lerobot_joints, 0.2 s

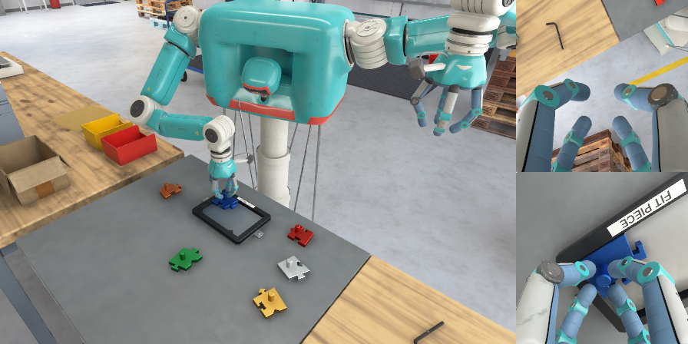R joints 40 19 -70 110 44 -98 91, 280 -47 42, 0 2 -100, 100 -9 0, 21, tips 0 -17 123, 17 0 123, 0 17 123, -17 0 123. L joints 60 101 -38 110 -69 104 -60, 349 459 415, 0 0 -100, 0 -100 0, 35, tips 0 24 123, 24 0 123, 0 -24 123, -24 0 123. Torso joints 599. Base. Camera 976 395 680, -75 -35 -57, -43 90 0
{"right_j1.pos": 39.6, "right_j2.pos": 19.5, "right_j3.pos": -69.5, "right_j4.pos": 109.5, "right_j5.pos": 43.7, "right_j6.pos": -98.0, "right_j7.pos": 91.3, "right_grip.pos": 17, "right_thumb_x.pos": 0.0, "right_thumb_y.pos": -17.2, "right_thumb_z.pos": 122.9, "right_index_x.pos": 16.8, "right_index_y.pos": 0.0, "right_index_z.pos": 123.1, "right_middle_x.pos": 0.0, "right_middle_y.pos": 17.2, "right_middle_z.pos": 123.1, "right_ring_x.pos": -16.8, "right_ring_y.pos": 0.0, "right_ring_z.pos": 122.9, "left_j1.pos": 59.7, "left_j2.pos": 100.8, "left_j3.pos": -37.7, "left_j4.pos": 109.7, "left_j5.pos": -69.5, "left_j6.pos": 103.7, "left_j7.pos": -59.6, "left_grip.pos": 28, "left_thumb_x.pos": 0.0, "left_thumb_y.pos": 24.5, "left_thumb_z.pos": 122.8, "left_index_x.pos": 24.0, "left_index_y.pos": 0.0, "left_index_z.pos": 123.1, "left_middle_x.pos": 0.0, "left_middle_y.pos": -24.0, "left_middle_z.pos": 123.1, "left_ring_x.pos": -24.0, "left_ring_y.pos": 0.0, "left_ring_z.pos": 123.1, "t1.pos": 598.7, "forward.pos": 0.0, "left.pos": 0.0, "turn_left.pos": 0.0}

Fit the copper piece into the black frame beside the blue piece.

{"right_j1.pos": 40.1, "right_j2.pos": 23.6, "right_j3.pos": -66.5, "right_j4.pos": 115.4, "right_j5.pos": 46.7, "right_j6.pos": -101.1, "right_j7.pos": 91.5, "right_grip.pos": 20, "right_thumb_x.pos": 0.0, "right_thumb_y.pos": -19.6, "right_thumb_z.pos": 122.9, "right_index_x.pos": 19.6, "right_index_y.pos": 0.0, "right_index_z.pos": 123.2, "right_middle_x.pos": 0.0, "right_middle_y.pos": 19.9, "right_middle_z.pos": 123.2, "right_ring_x.pos": -19.9, "right_ring_y.pos": 0.0, "right_ring_z.pos": 123.0, "left_j1.pos": 59.8, "left_j2.pos": 100.7, "left_j3.pos": -37.6, "left_j4.pos": 109.7, "left_j5.pos": -69.5, "left_j6.pos": 103.7, "left_j7.pos": -59.5, "left_grip.pos": 28, "left_thumb_x.pos": 0.0, "left_thumb_y.pos": 25.3, "left_thumb_z.pos": 123.0, "left_index_x.pos": 24.4, "left_index_y.pos": 0.0, "left_index_z.pos": 123.0, "left_middle_x.pos": 0.0, "left_middle_y.pos": -24.4, "left_middle_z.pos": 123.0, "left_ring_x.pos": -24.4, "left_ring_y.pos": 0.0, "left_ring_z.pos": 123.0, "t1.pos": 598.7, "forward.pos": 0.1, "left.pos": 0.0, "turn_left.pos": 0.0}
